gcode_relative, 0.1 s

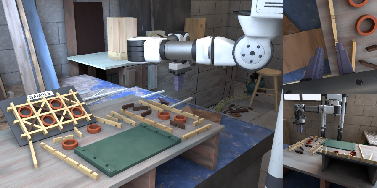R 603 -336 124, -1 1 -100, 21 98 0, 23. Base. Camera 91 888 515, 48 -82 -31, -86 -51 1

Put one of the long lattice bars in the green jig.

G91 G1 X8.0 Y0.7 Z-12.3 A-0.1 B0.0 C-0.6 S22.6
